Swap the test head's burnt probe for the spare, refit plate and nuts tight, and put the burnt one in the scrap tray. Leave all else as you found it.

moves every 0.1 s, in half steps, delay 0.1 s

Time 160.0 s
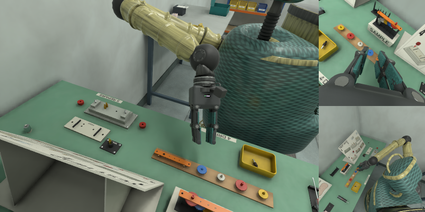C539 R536601344501574433400498497028e467546478

R396500506496518501500e497518559
R394498507497518503500e496520555
R395498509497520503500e499518550
R397500508496520501500
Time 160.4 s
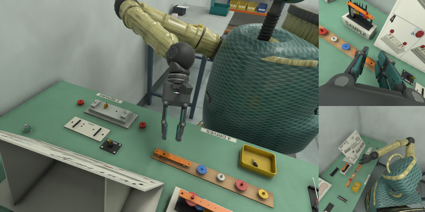C539 R513601345491572432401498511028e466551491

R396500506494518502500
R396498506494518502500
R397500508494518502500e499524537
R397500508492518502500e498528533
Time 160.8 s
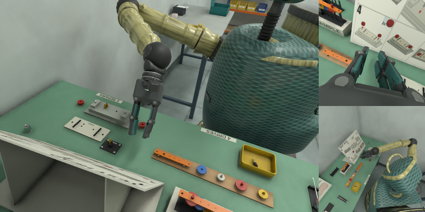C539 R489600347481570431403498525028e466554501

R396498506492518500500e499526527
R413508506492516500500e499526519
R441526505494514502500e495530514
R469530502494510502500e495528503
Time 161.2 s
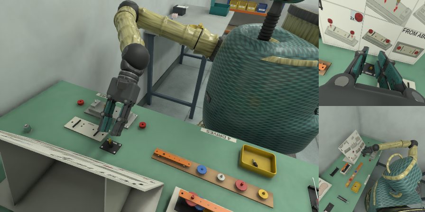C539 R469602349472566430407500537028e466560507

R489522499e496522499
R500512500
R502506499
hold
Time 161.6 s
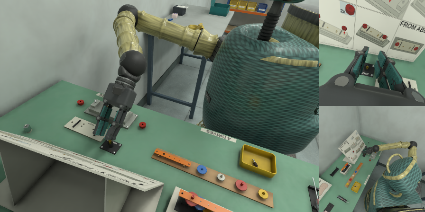C539 R466606349470564429408500539028e465565508

hold
R502500499
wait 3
R502510499
R504518499
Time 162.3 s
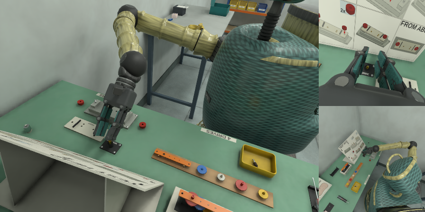C539 R466607349470564429408500540028e465565508

R504520499
R502518499
R500514500
R499510498
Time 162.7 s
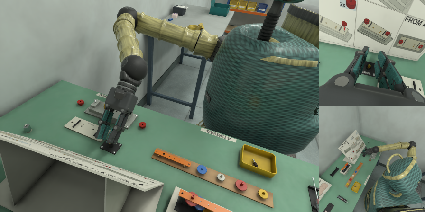C539 R467611349470564429408500539028e464568508

R500506500
R500504500
hold
hold
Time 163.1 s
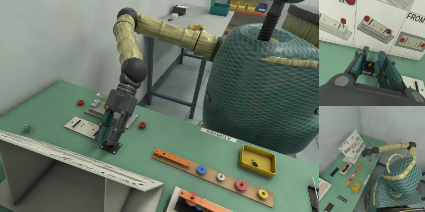C539 R467612349470564429408500539028e464569508

R500500500500502500472
hold
hold
hold
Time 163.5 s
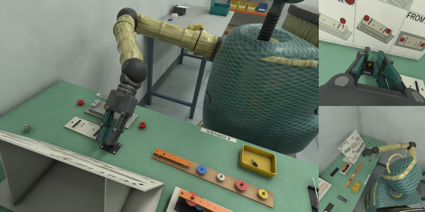C539 R467613349469564430408500540012e464569508

hold
hold
R502494499
R502490499
R500486500
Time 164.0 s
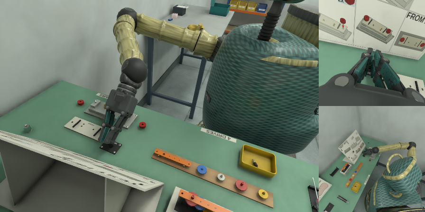C539 R467612349469564430408500540007e464569507

R500482500
R500474500
R500468500
R501458510
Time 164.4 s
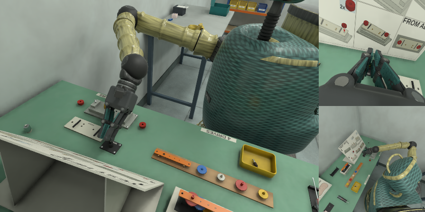C539 R467608349469564430408500540007e465566508

R498456525e512478530
R498470554e517492558
R494490582e525504589
R494500595e532510601
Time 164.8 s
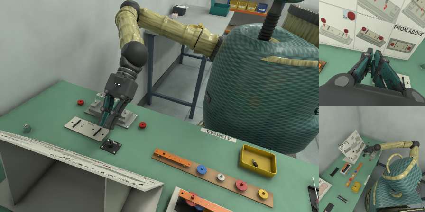C539 R467600356469564430409500541007e467561515

R494502595502498499500e538510598
R495500592e541512595
R496504588e543510588
R497520567e534516568
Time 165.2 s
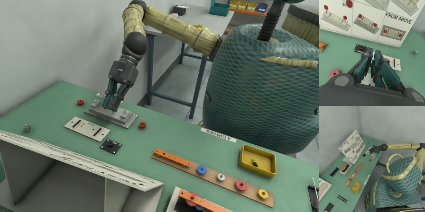C539 R466600376469564430408500540007e476564537

R498534540e519524541
R498534517
R499522504
R500514500
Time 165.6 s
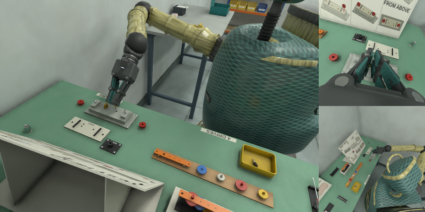C539 R465605387470564430408500539007e481568547

R501508498
R502504499
R500502500
hold
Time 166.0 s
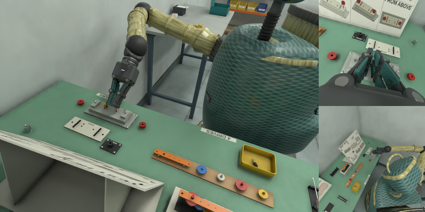C539 R465607387470564430408500540007e481569547

hold
hold
R501502498
R501504498
R500506500
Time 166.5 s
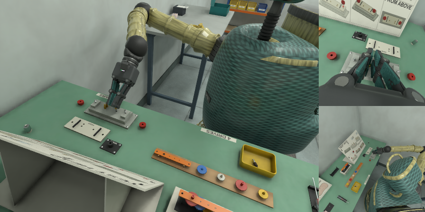C539 R465608387470564430408500540007e480569547

R500506500
R500506500
R500506500
hold
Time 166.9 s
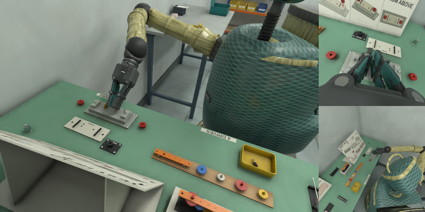C539 R465609387470564430408500540007e480570547

hold
R500504500
R501508498
R501510498
R499508498
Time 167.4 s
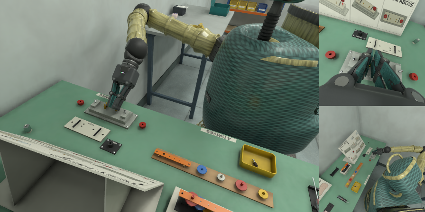C539 R465610387470564430408500540007e480571547

R500504500
R500502500
hold
hold
R500504500500500500517
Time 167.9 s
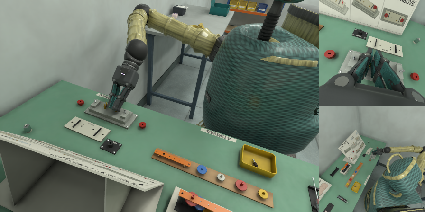C539 R465611387470564430408500540007e480571547

hold
R501500498
R501498498
R500494500
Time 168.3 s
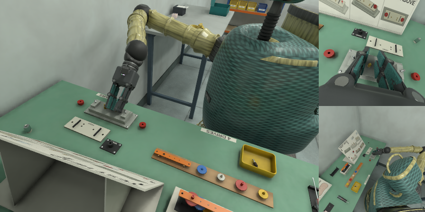C539 R465612387470564430408500540024e480572547

R500486500
R502472499
R501458498
R492460494512490507500e500460484
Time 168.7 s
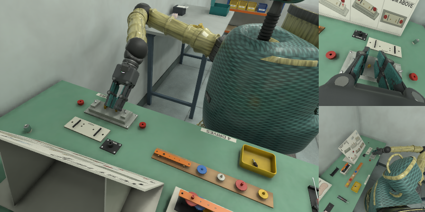C539 R466608387470564430408500540024e480569547

R479472483534472518500e488440454
R470484471548458525540e479430427
R467494469552450526540e475442418
R468500471552444524540
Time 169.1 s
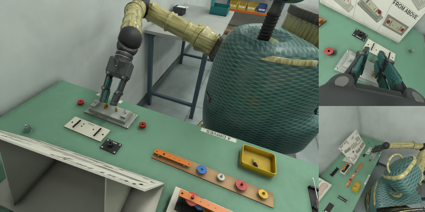C539 R461602383474575439403483520031e478557538

R466500472551438520523
R465502468552436517500
R465502468551432514500e474476391
R462502466550426508500e473490387
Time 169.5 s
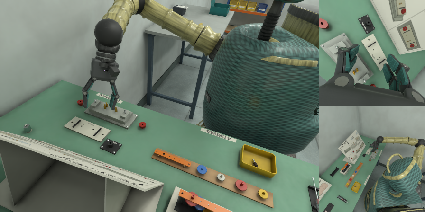C539 R454602377485591463411471466076e472549518

R460508467548424500500e476498382
R462516466547422496500e480502377
R473534474534440495500
R486554487516470498500
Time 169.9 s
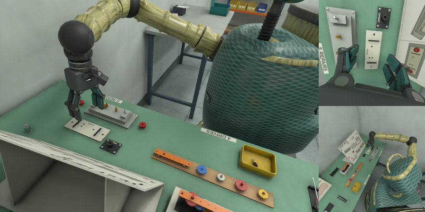C539 R445603370498600493448493415076e467548492

R494552500506490500500
R498532501
R501512498
R500504500
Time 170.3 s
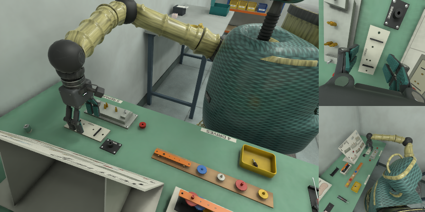C539 R443613368500600501460501408076e465552486

hold
hold
hold
hold
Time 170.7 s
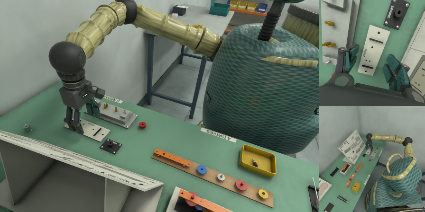C539 R443614368500600500460500408076e465552486

hold
R502512499
R502522499
R500526500
R500522500
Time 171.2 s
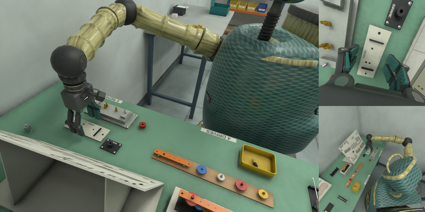C539 R443617368500600500460500408076e464553486

R500518500
R500514500
R500508500
R500504500
